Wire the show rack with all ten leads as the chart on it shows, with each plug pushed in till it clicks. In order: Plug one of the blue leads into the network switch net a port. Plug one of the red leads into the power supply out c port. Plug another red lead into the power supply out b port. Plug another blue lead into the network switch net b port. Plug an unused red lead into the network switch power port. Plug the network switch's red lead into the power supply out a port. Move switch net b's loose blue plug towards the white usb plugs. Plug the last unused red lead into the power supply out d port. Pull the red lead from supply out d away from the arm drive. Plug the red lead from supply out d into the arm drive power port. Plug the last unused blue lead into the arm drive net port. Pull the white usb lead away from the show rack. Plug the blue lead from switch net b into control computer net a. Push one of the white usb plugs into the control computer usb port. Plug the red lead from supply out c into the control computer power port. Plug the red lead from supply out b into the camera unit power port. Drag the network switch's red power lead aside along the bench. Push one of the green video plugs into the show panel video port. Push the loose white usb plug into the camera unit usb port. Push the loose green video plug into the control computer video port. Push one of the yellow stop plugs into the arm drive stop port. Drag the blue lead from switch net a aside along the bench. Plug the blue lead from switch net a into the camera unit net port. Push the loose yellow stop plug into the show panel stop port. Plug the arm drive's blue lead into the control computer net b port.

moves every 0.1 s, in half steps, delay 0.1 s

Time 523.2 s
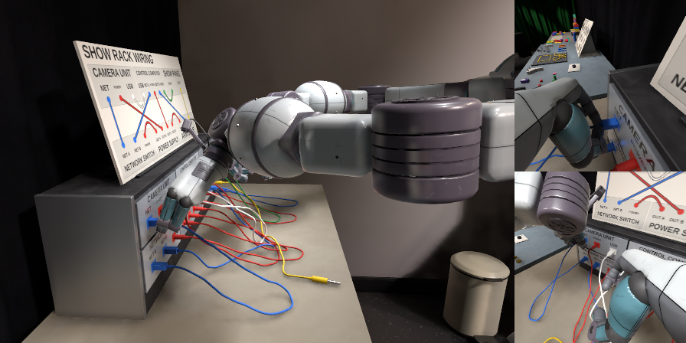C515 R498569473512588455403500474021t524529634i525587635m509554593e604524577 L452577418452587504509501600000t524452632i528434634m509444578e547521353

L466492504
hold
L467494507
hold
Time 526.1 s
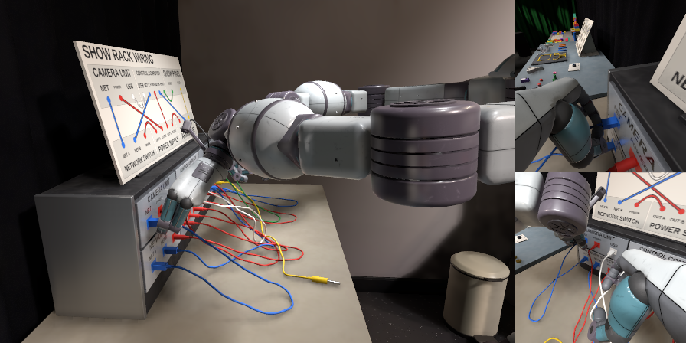C515 R497569473513588455403500474021t524529634i525587635m509554593e604524577 L452577419452587504509500600000t524452632i528434634m509444578e547522353

L481506505
L486506504
L489506504
L492506504
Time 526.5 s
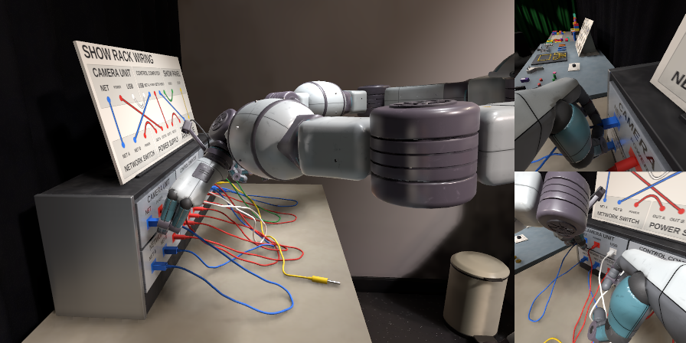C515 R497569473513588455403500474021t524529634i525587635m509554593e604524577 L452577419452587504509500600000t524452632i528434634m509444578e547522353

L493504502
L496504502
hold
hold
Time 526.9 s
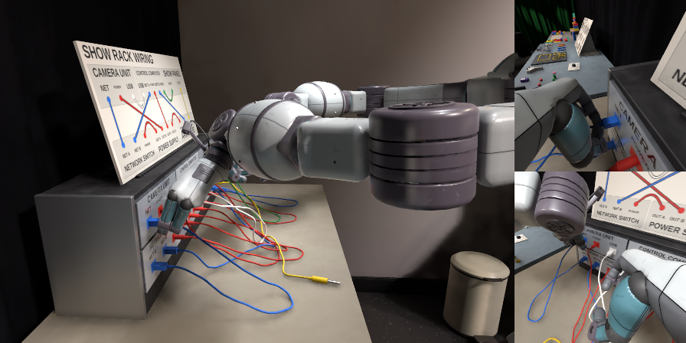C515 R497569473513588454403501474021t524529634i525587635m509554593e604524577 L453578419452588504510500600000t524451631i528436633m509444578e547523352

hold
hold
L498496503
L499496502
L502498501
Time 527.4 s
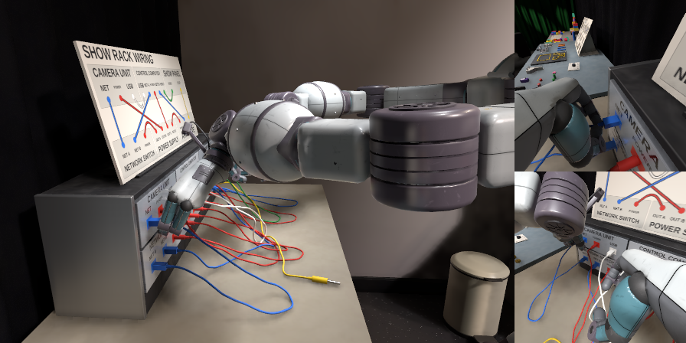C515 R497569473513588455403501474021t524529634i525587635m509554593e604524577 L453578418452588504510500600000t523450631i529437633m509444578e547523352

L503498502t506479487
L503498502t506478487i505521486
hold
hold
hold
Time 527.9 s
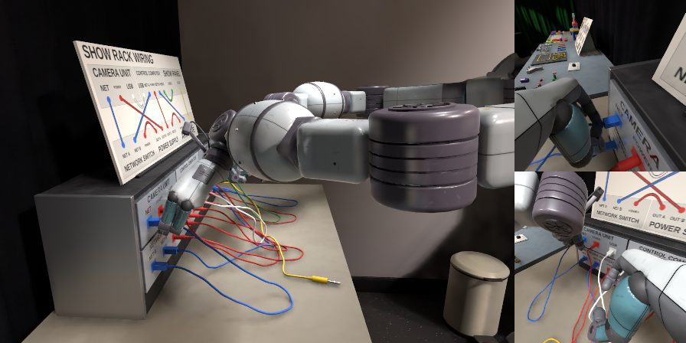C515 R496570473513588454403501474021t524529634i525587635m509554593e604524577 L453578418453588504510500600000t522450631i528437633m509444578e547523351

Lt506480489i504518488m500500501
Lt504493496i501504496m500501506
Lt503510502i499488501m500499509
Lt502516504i497482502m500501512
Lt502518504i497480503
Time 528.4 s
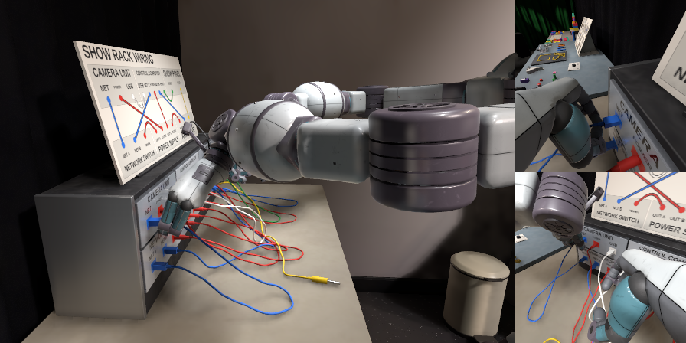C515 R496570473513588454403501474021t524529634i525587635m509554593e604524577 L453578418453588505510500599000t524453632i528432633m509444585e547523352

Lt500510501i498489502m499501506
Lt500502499i500497500m499500503
Li500501500m499500503
L497498500m500500502
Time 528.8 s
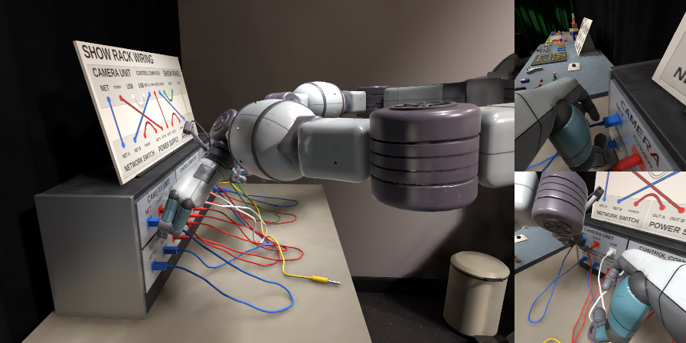C515 R497570473513588454403501474021t524529634i525587635m509554593e604524577 L453578419453588505510500599014t524466634i526417635m508446593e547522351

L494496501i500501500
L489492501500498500500
L483488502
L482486504500498503500
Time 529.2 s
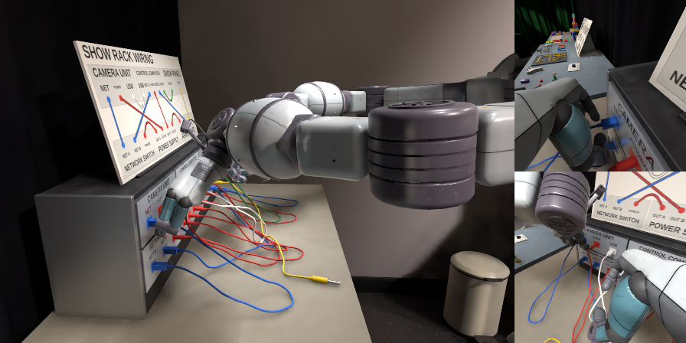C515 R497569473513588455403501474021t524529634i525587635m509554593e604524577 L452577419453588504510500600013t524466633i526418635m508446594e547522352

L486490502m500500499
L492494501
hold
L500498500
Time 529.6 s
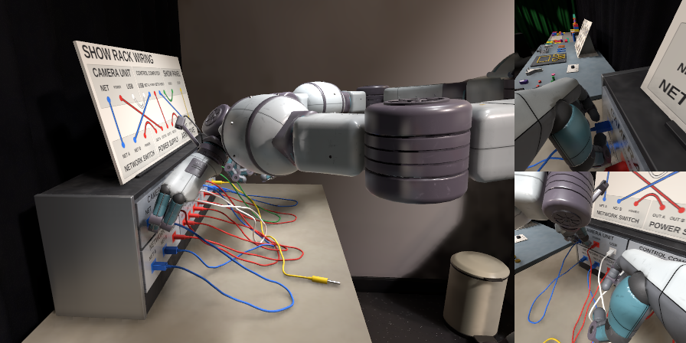C515 R497570473513588454403501474021t524529634i525587635m509554593e604524577 L449575419452588504509500600013t524465633i526418635m508446593e546521355

Lt500499500i500502500
Lt500496500i500505500
hold
Lt500496500i501505500
Li501505500
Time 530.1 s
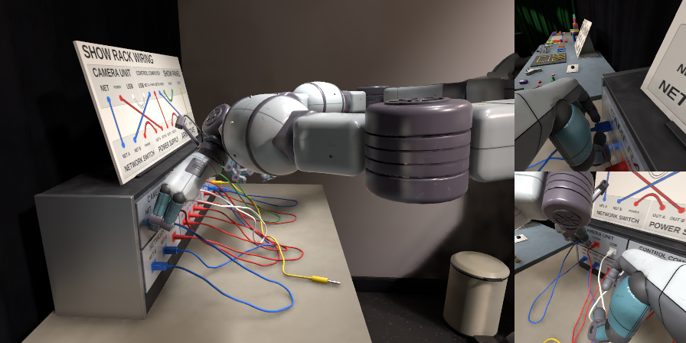C515 R497570473513588454403501474021t524529634i525587635m509554593e604524577 L449575419452588504509500600008t524463633i526422635m508446593e546521355

Li501505500
Lt500498500i500505500
Lt500497500i499500500
Lt500500499i500501499
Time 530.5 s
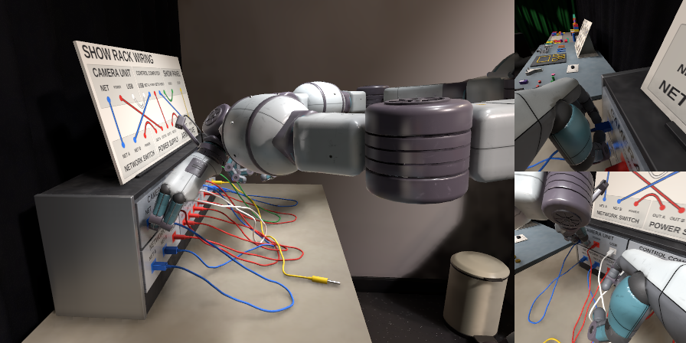C515 R497570473513588454403501474021t524529634i525587635m509554593e604524577 L449575419452588504509500600003t524460634i527427636m508446593e546521354

Lt501491496i502510495m500500498
Lt502482490i504519489m500501496
Lt503475486i505524484
Lm500500496
Lt503474486i505525484m500500496
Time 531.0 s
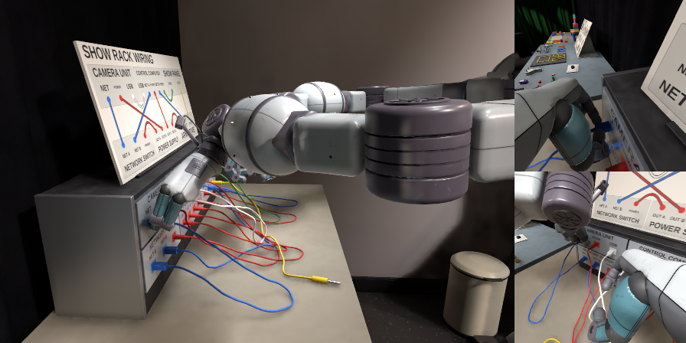C515 R496570473513588454403501474021t524529634i525587635m509554593e604524577 L449575419452588504509500600001t524458633i527428635m508447590e546521354

Li505525484m500500496
Lm500500496
L499500502t504475485m500500496
hold
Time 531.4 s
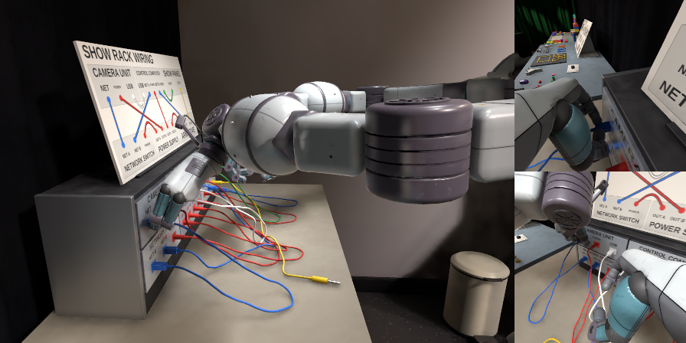C515 R497569473513588454403501474021t524529634i525587635m509554593e604524577 L449575419452588504509500600000t524458633i527428636m508446585e546521355

Lm501500496
L502500501
hold
L504500501m500498498
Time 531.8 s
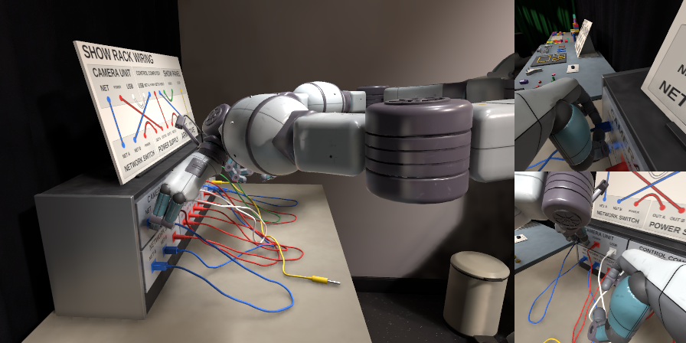C515 R497570473513588454403501474021t524529634i525587635m509554593e604524577 L449575419452588504509500600000t524458633i527428636m509446581e546521354

hold
L507500501
hold
L500500500
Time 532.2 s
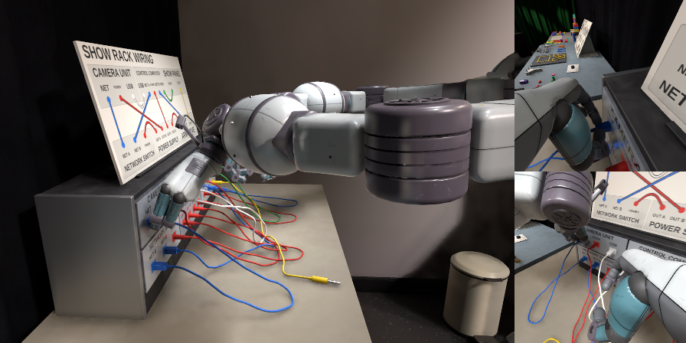C515 R496570473513588454403501474021t524529634i525587635m509554593e604524577 L449575419452588504509500600001t525458633i527428636m509444579e546521354

hold
hold
hold
hold
hold
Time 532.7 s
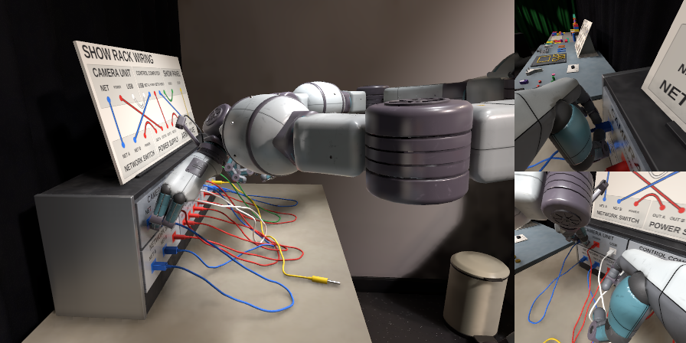C515 R497570473513588454403501474021t524529634i525587635m509554593e604524577 L449575419452588504509500600001t525458633i527428636m509444579e546521354

R505506494500496500500t500502500i500498500 Lt502482490i504519488
R511516486500490500500t500504500 Lt500494497i501506497
R520532472500478500500t501507498i501494498m500500499 Lt500501500i500499500
R528546461500468500500t500500499i500499500m499500500
R538562449500456500500t500502500i500498500 Lt500501500i500499500
